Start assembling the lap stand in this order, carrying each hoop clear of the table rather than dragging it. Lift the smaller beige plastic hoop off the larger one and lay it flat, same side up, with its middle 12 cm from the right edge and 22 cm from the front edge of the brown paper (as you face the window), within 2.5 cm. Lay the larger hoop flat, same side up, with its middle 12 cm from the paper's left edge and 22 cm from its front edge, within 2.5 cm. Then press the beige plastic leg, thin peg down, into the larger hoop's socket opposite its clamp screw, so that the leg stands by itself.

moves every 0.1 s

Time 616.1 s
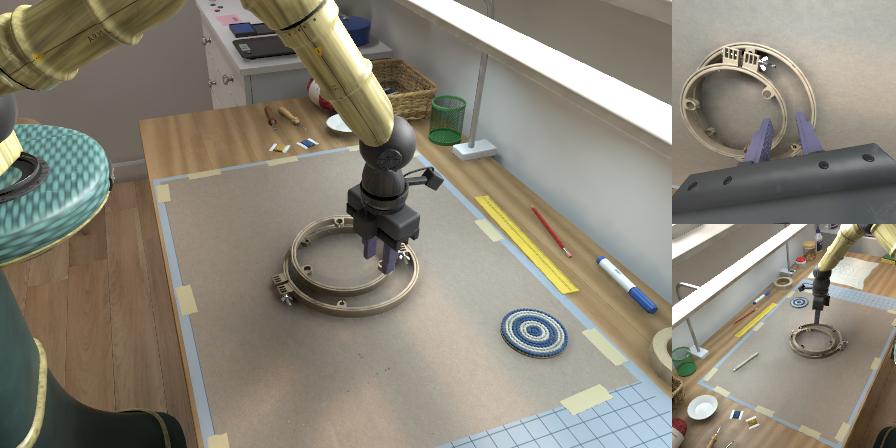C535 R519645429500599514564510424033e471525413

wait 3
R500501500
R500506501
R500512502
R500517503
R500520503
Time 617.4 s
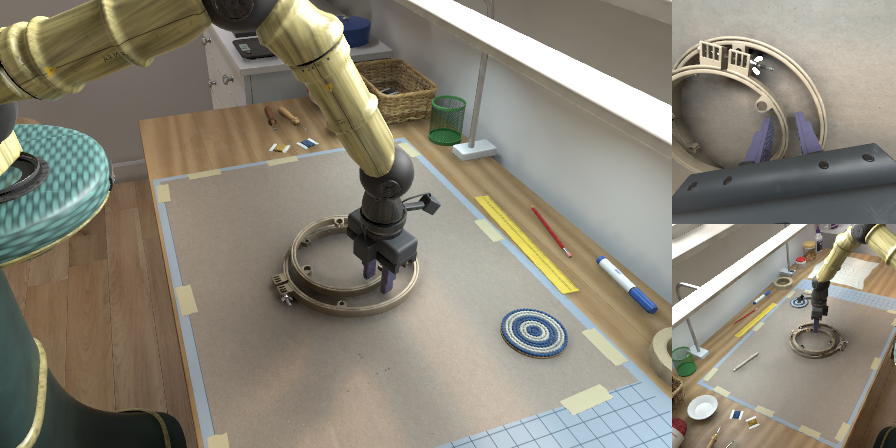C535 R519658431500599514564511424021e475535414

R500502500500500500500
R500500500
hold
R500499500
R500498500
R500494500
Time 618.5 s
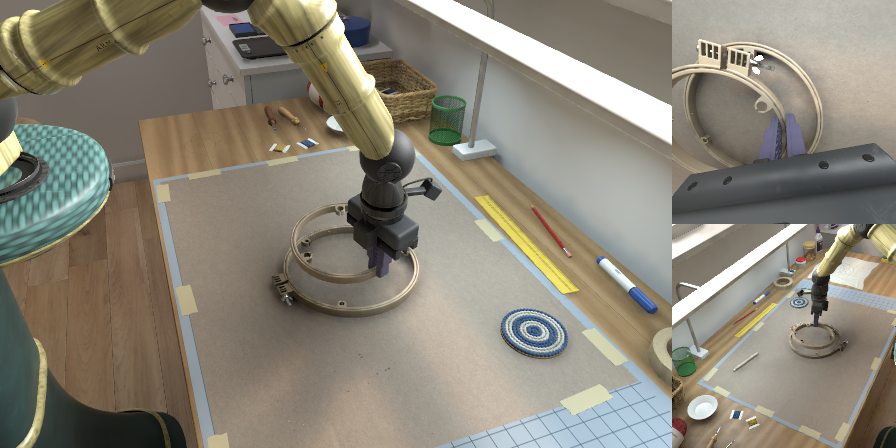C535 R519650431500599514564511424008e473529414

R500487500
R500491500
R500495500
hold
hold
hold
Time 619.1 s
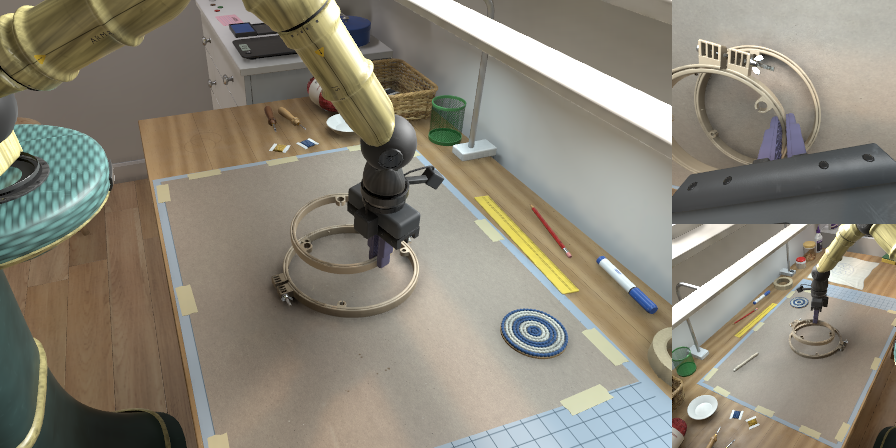C535 R519646431500599514564511424008e471526414

hold
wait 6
R502499491500498500500
R505499481499495500500
R509499469498491499500
R511500461498487499500
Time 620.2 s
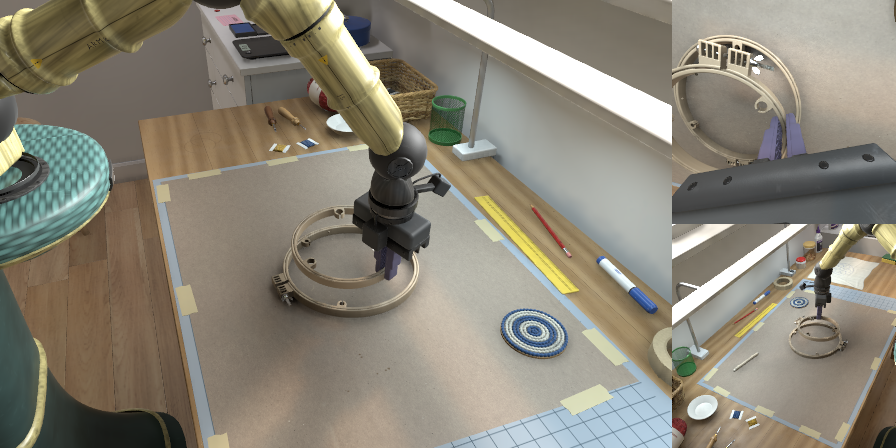C535 R522646421500599512572509431008e472527409

R513499457498485499500
R513499457497484499500
R513500458496484498500
R512499459497484498500
R512499459497483499500
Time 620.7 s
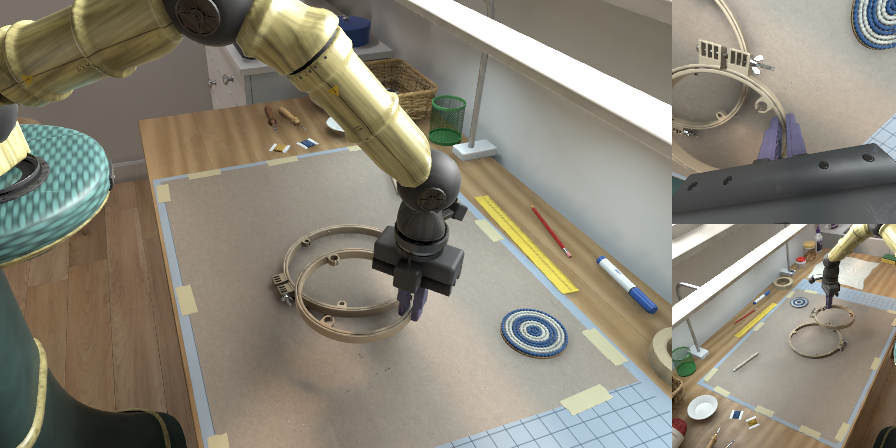C535 R529646398499600506590504456008e472533396

R513500458497483499500
R513501459497485498500
R512504461497486498500
R508513470498489499500
R506522482498493500500
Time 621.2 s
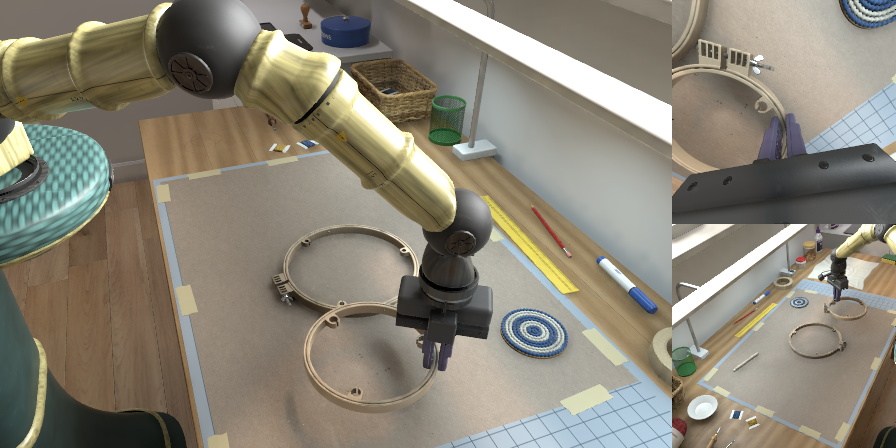C535 R535650379500600501598500481008e473542386

R503525493
R501521498
R499515500500500499500
R499510500500500500524
R499505500
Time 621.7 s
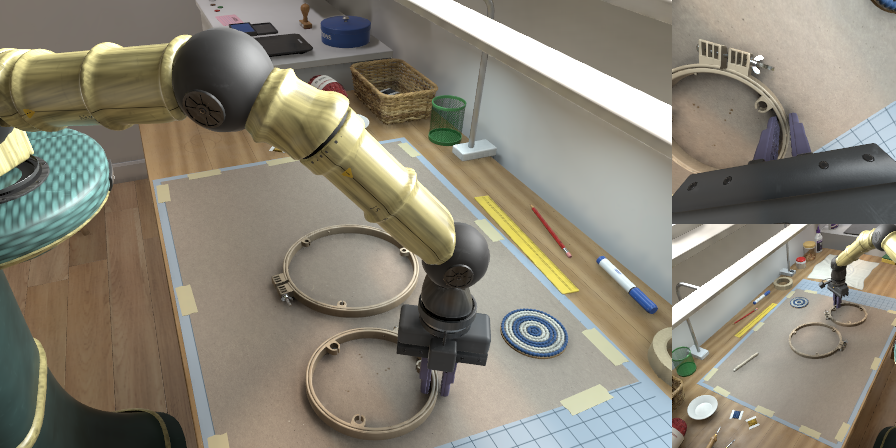C535 R535659378500600500598500482027e475551385

hold
R500500500
hold
hold
hold
R500490500
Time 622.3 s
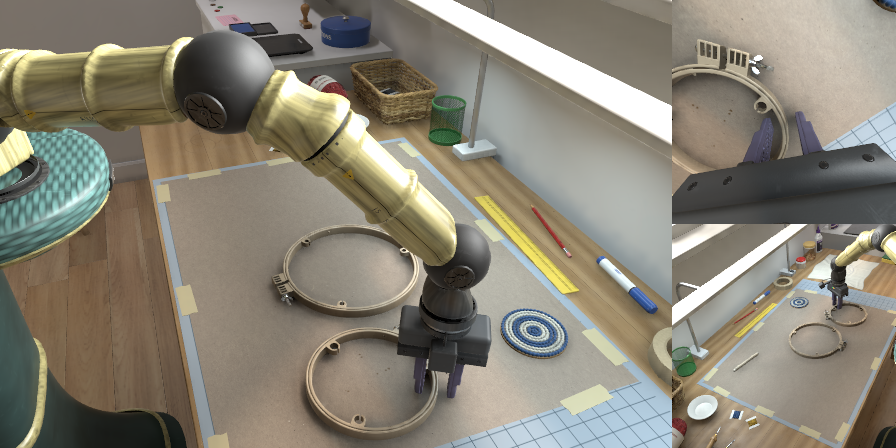C535 R535659378500600500598500482032e475551385

R500479501
R500467505500499499500
R499461511500497500500
R500467527500496500500
R501480544500495500500
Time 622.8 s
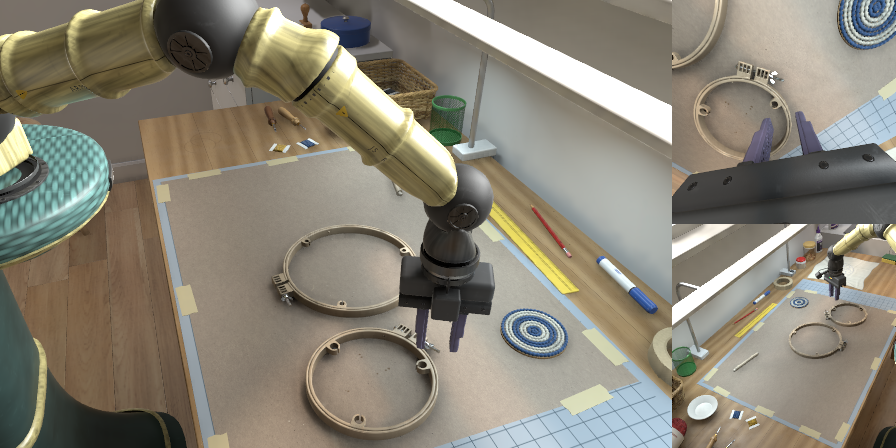C535 R536642386501600500599499486032e472538389

R501490552500494501500
R500495553500494501500
R500497553500493500500
R501498554500493500500
R500498554500493500500
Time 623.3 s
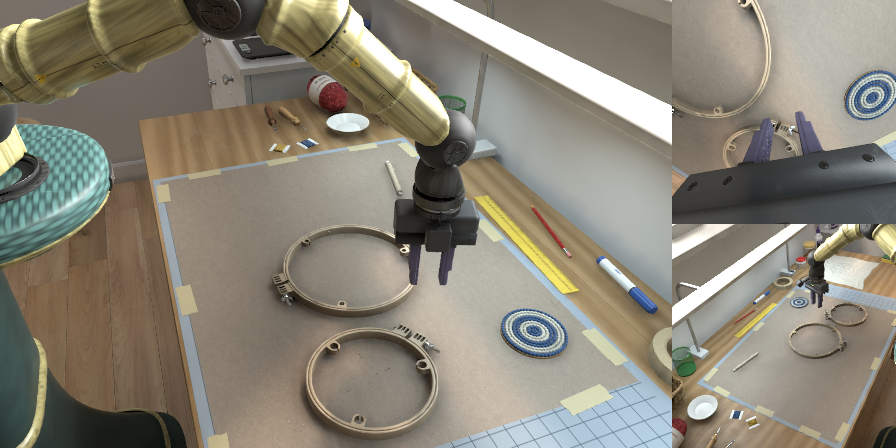C535 R536640416500600500600500499032e474534405

R500498554501493500500
R500498553501494500500
R501499552500495500500
R501504545500495500500
R500509534
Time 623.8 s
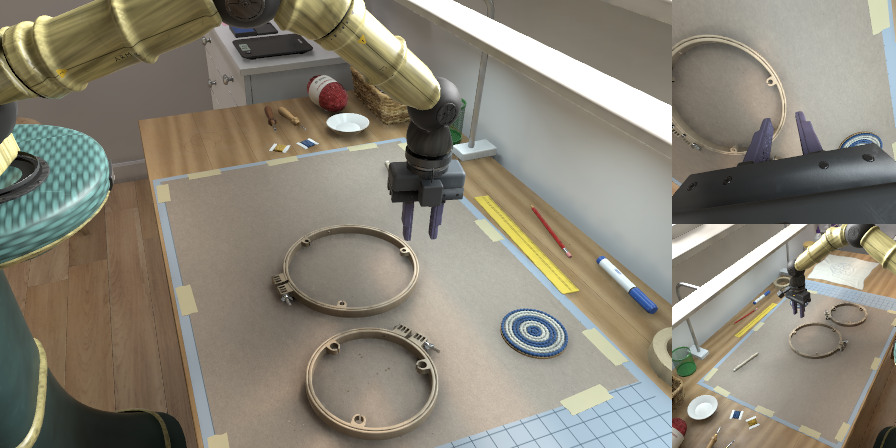C535 R536641443500600500600500510032e476536421

R500513518500498500500
R500512507
R500508501
R500503500
hold
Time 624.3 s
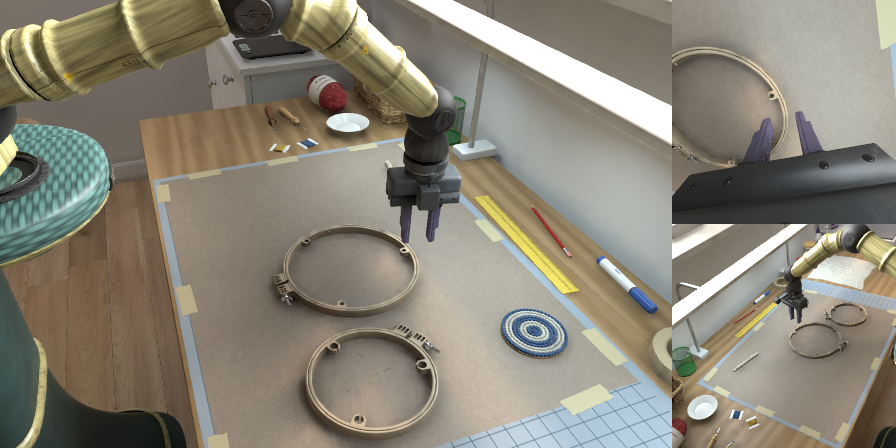C535 R536645446500600500599500511032e477540424

hold
hold
R500506500
R500513500
R500519500
R500521500
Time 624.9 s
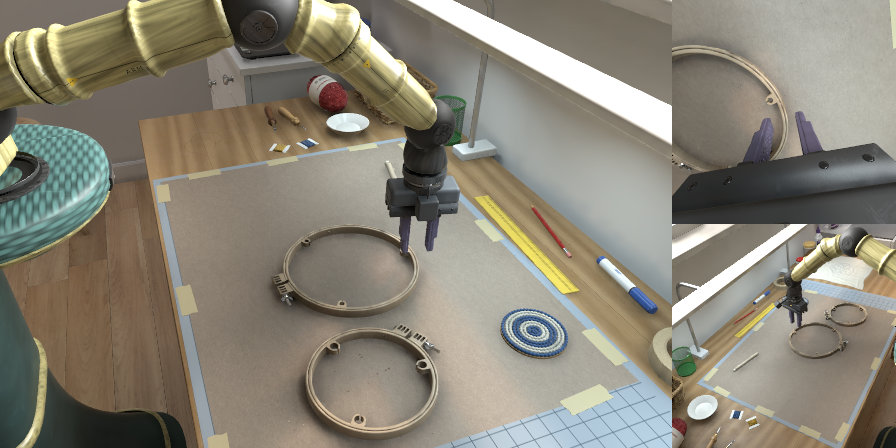C535 R536652446500600500599500511032e478543425

R500520500
R500517500
R499512499
R500508499500500500468
R500504500
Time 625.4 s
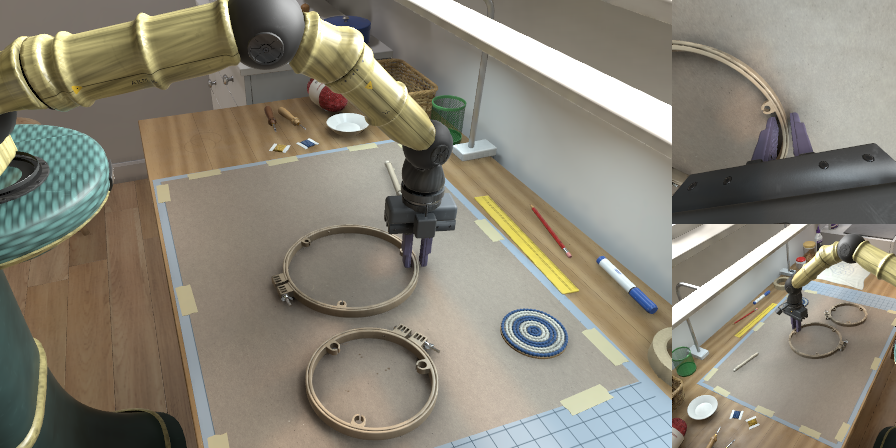C535 R536659446500600500599500511009e480550425

R500502500
hold
R500500500
R500499500
R500498500
R500494500
R500489500
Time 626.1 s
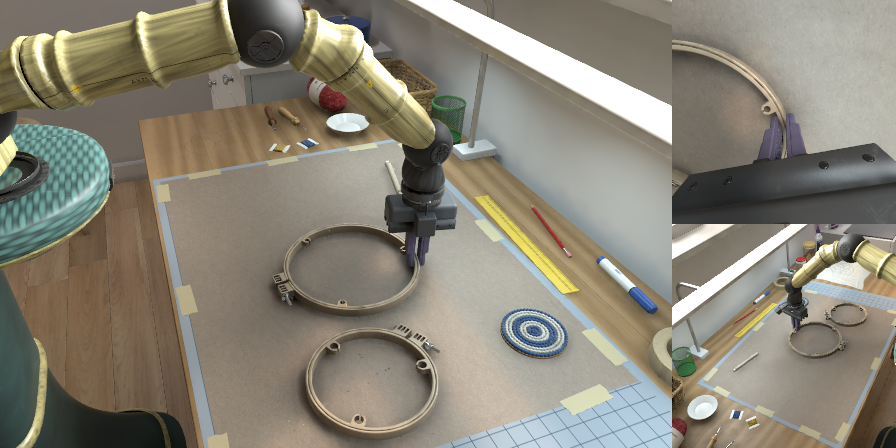C535 R537658446500600500599500511008e480549425

R499484500
R499481500
R500481500
R500483500
R500486500
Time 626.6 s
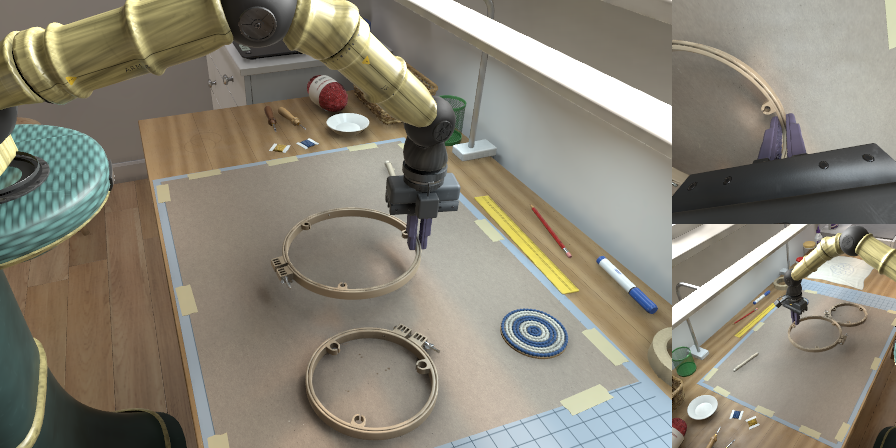C535 R537649446500600500599500511008e478542425

R499491500
R499495500
hold
hold
hold
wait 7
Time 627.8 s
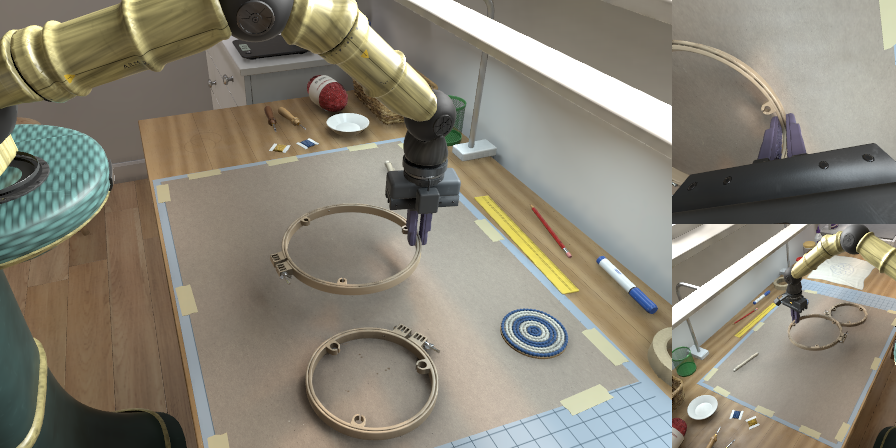C535 R536647446500600500599500511008e478541425

R492499505500504500500
R483499511500508500500
R475498516500511501500
R471498519500515501500
R470499519500517501500
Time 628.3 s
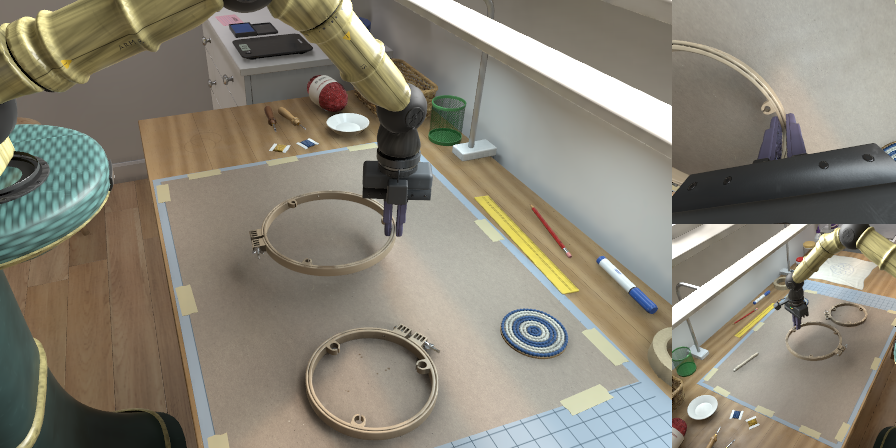C535 R525647453501600500600499490008e474534430

R471499519500518501500
R473498517500518501500
R474498517500518501500
R474499517500518501500
R474499516500517501500
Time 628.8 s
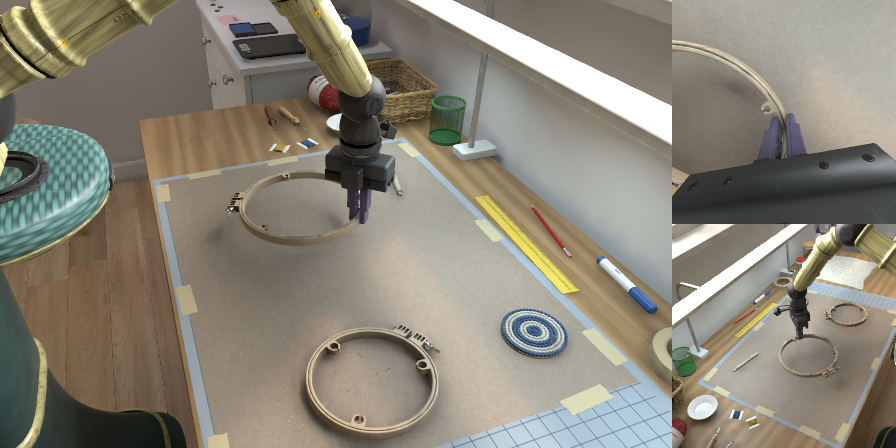C535 R511646463501600500590499457008e468526441

R474499516500517501500
R475499516500518501500
R475499516500518501500
R475498517500518501500
R473498517500518501500
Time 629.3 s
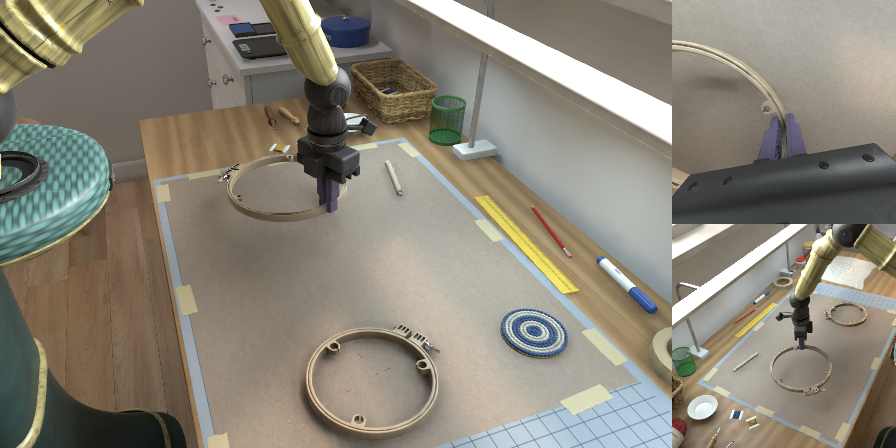C535 R497646472500600500570500428008e461521452

R472499518500517500500
R471500519500517500500
R471503519500516501500
R476512515500513501500
R483521510500509501500
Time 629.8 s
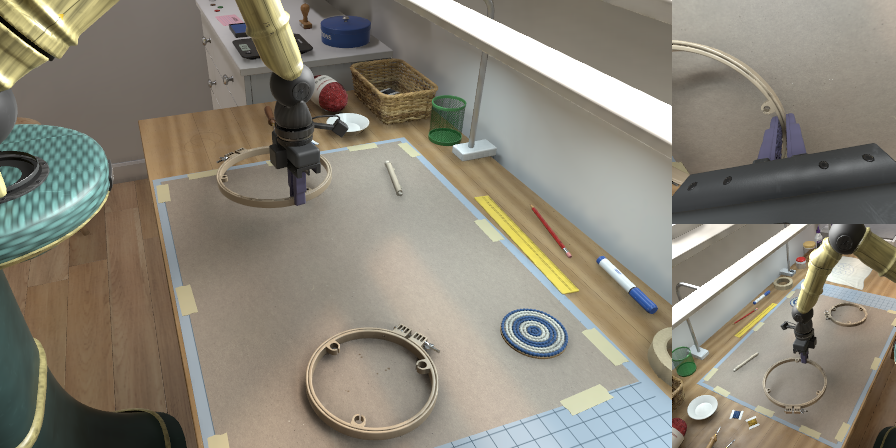C535 R483650481500600499546499411008e453519465

R490524506501505501500
R497522503
R500517501
R500511500501500500524
R499505499
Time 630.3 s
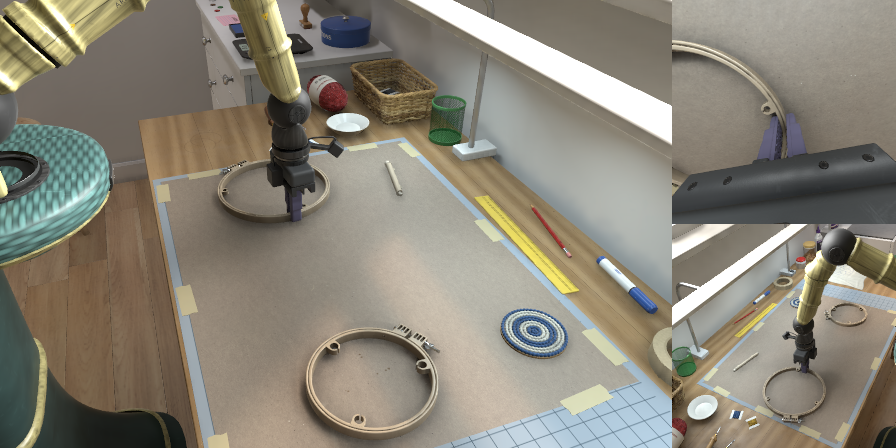C535 R481659482500600500543500410020e456527468

hold
R500500500
hold
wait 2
R500491500
R501481500500499500500
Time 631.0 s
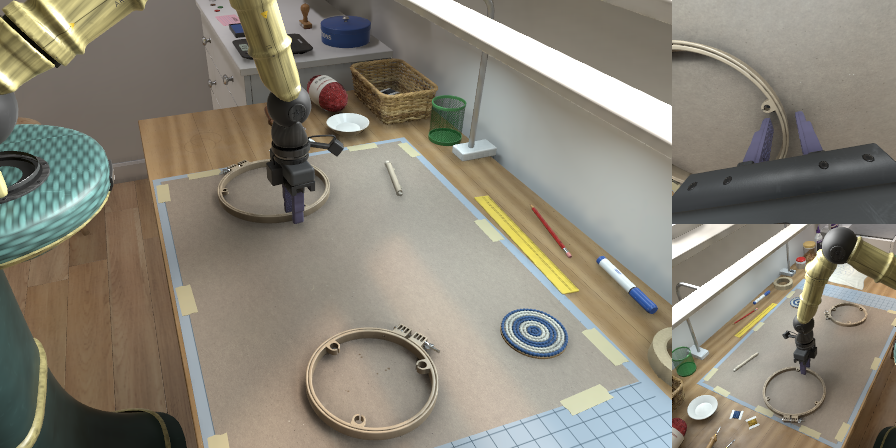C535 R481657482500600500543500410032e456526468

R507472504500495499500
R514469508500491499500
R521477513501487498500
R525488515502484498500
R526495516502483498500
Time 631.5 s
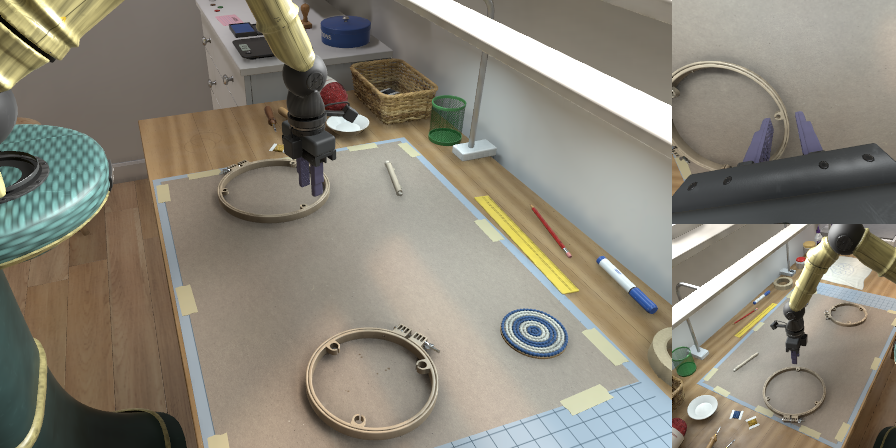C535 R491646488502600503562500422032e454520464

R525498516502482497500
R523499515502482497500
R522499514502482497500
R522498514502483497500
R521498513502483498500
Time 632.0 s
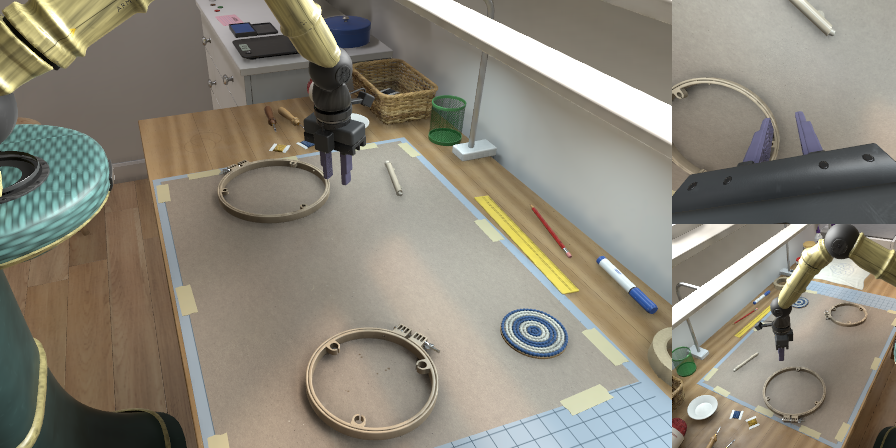C535 R504645496506600507585499447032e459526462

R521498514502482498500
R521499513502482497500
R521499514502482497500
R521499514502482497500
R522498514502483497500
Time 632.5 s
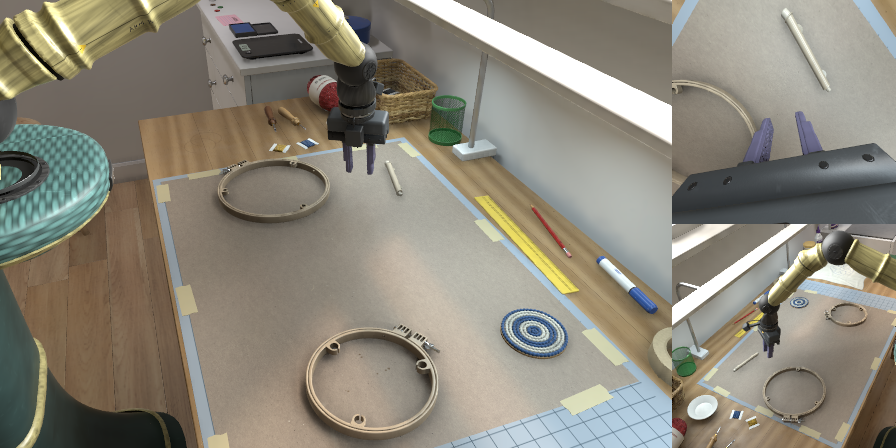C535 R515645504507599512598496479032e466534458

R523498515502483498500
R524498516502483498500
R525499516502483497500
R524500516502485497500
R522501514502488498500
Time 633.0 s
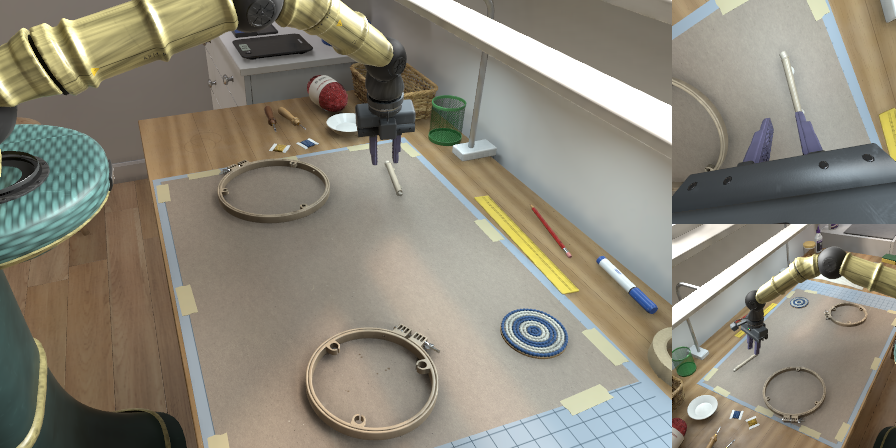C535 R528644513506598517599492509032e471548458

R516504510501493499500
R509506507501497499500
R504504504
hold
R500499500500500500500
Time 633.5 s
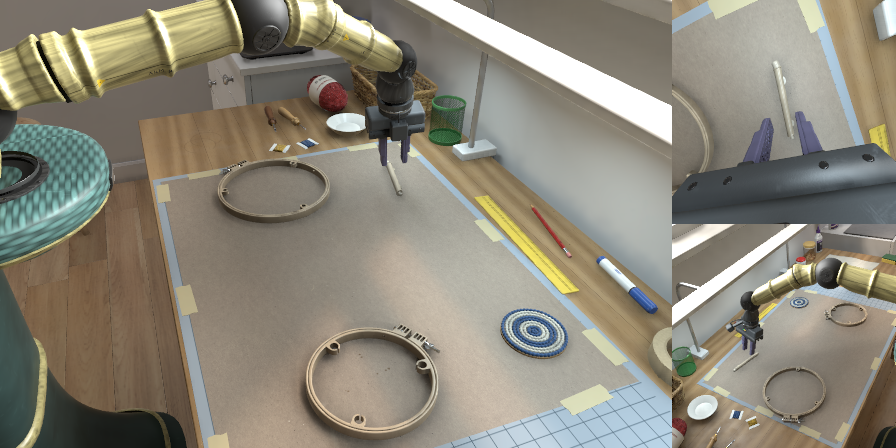C535 R532646515506598519599491514032e472557460

hold
hold
R501506501500501500494
R502513503
R502519504500501500500
R502521504500502500500
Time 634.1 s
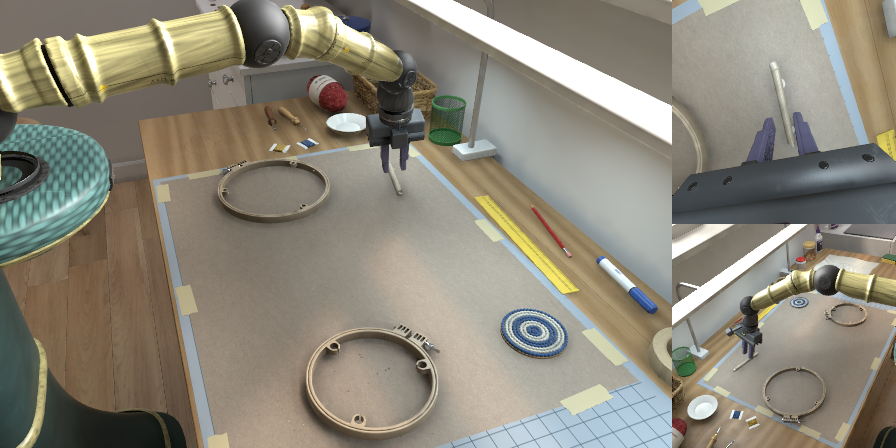C535 R533652516506598518599492513026e472562461

R501519503
R501516503
R501511502
R500508501
R500504501
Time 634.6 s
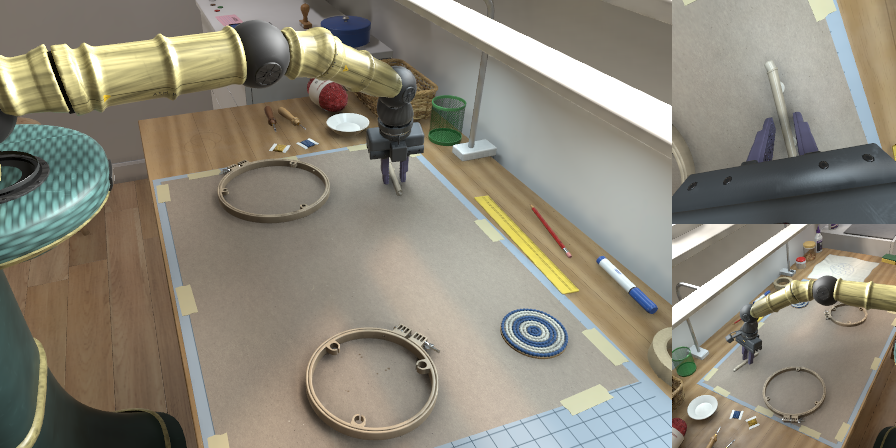C535 R533659518506598518599492512026e472571464

hold
hold
R500500500500500500474
hold
hold
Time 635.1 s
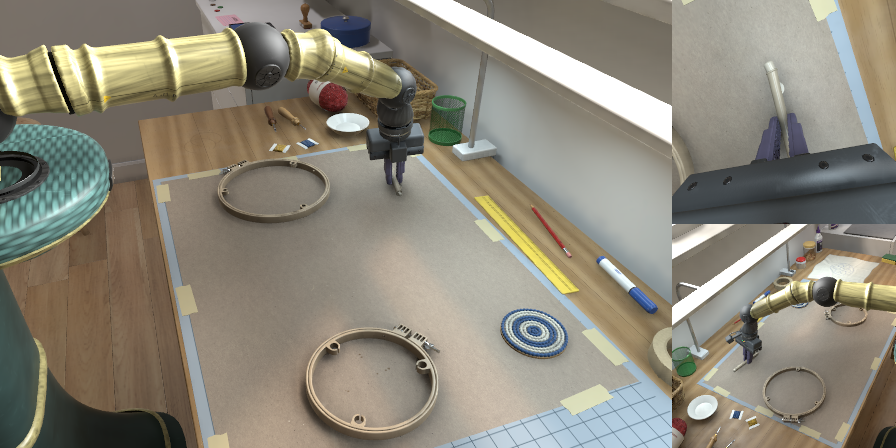C535 R533659518506598518599492512012e472572464

hold
R500499499
hold
hold
hold
R499493500500499500500
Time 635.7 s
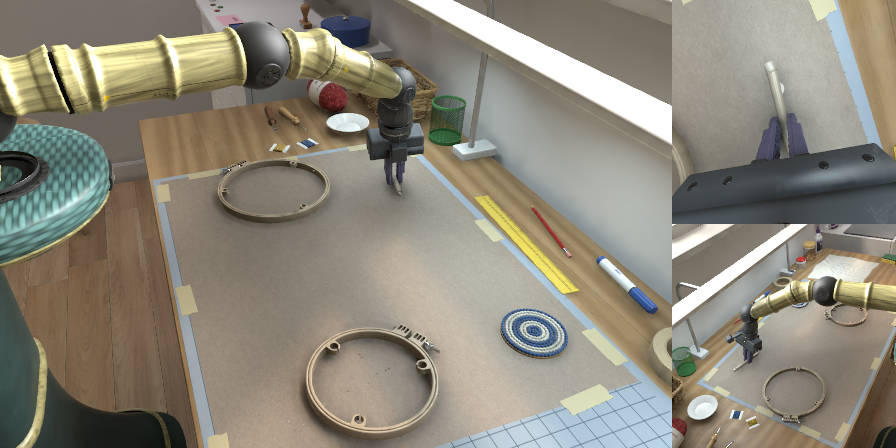C535 R533659518506598518599492512011e472571464

R498487498500498500500
R493486492500494500500
R487490487500490500500
R485494484500488500500
R485497484500488500500
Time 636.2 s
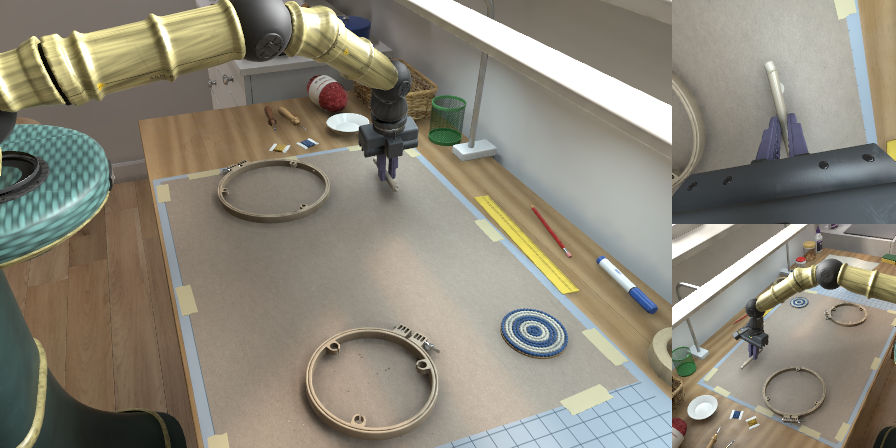C535 R528654512504598519596491527011e473558458

R486500485500489500500
R487503486500490500500
R489507488500493500500
R492510492500496500500
R496510496500498501500
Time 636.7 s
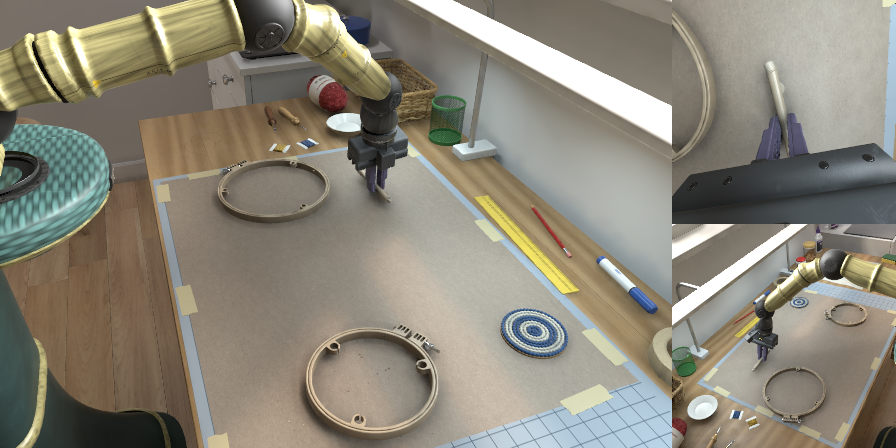C535 R522657506501598519591491540011e475553452

R498509499500499500515
R500505500
R499502500500500500500
R500500500
hold
hold
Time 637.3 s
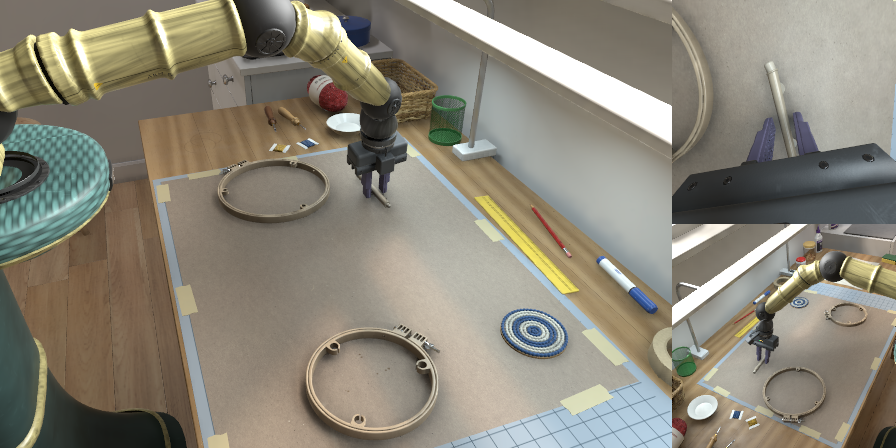C535 R522659506501598519591491541026e475555452

R499497503497500499508
R497493506494500498500
R496490507490501497500
R496489507485501496500
R497489507483501495500
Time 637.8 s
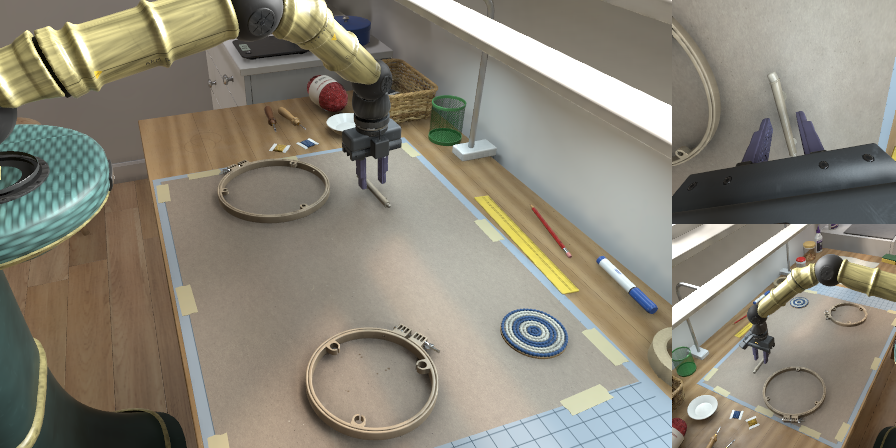C535 R521655509506600501591494541034e470552462

R496489507482501495500
R497488506482501495500
R497488507482500495500
R497489507484500496500
R497490506487501496500
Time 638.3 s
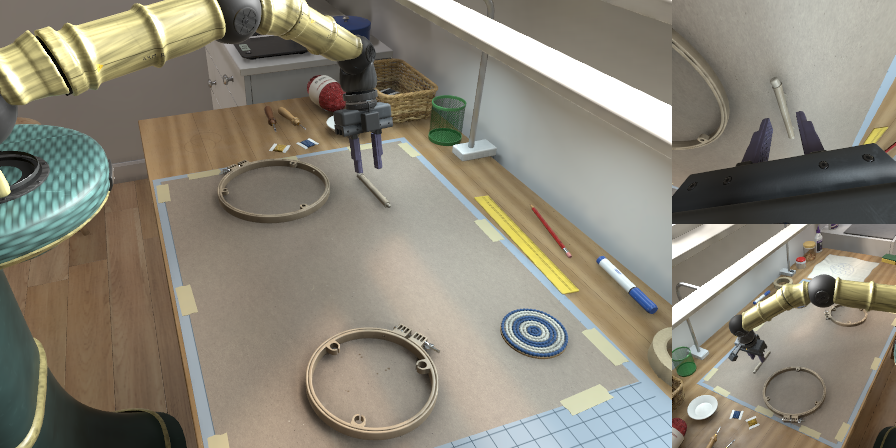C535 R519649513514595471591499541034e460559479

R497492505491501497500
R498494504494500498500
R499497502496500499500
hold
hold
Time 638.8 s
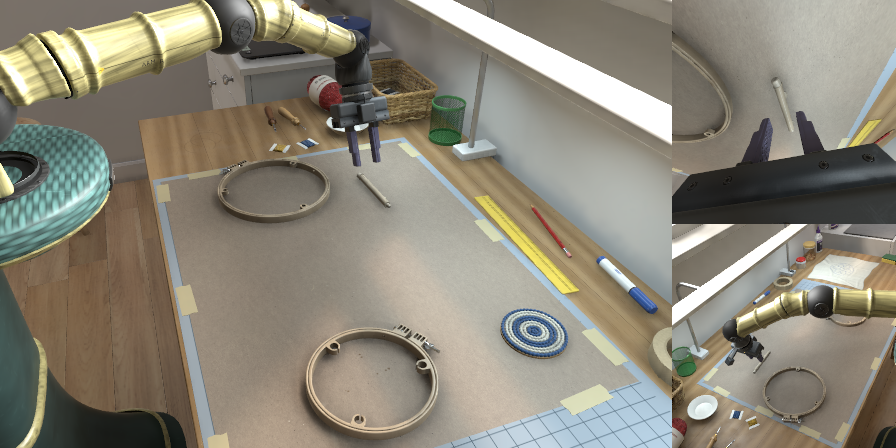C535 R518647514517591463591500540034e457565484

hold
hold
R501505497500500500492
R502511494
R504517492
R505519491
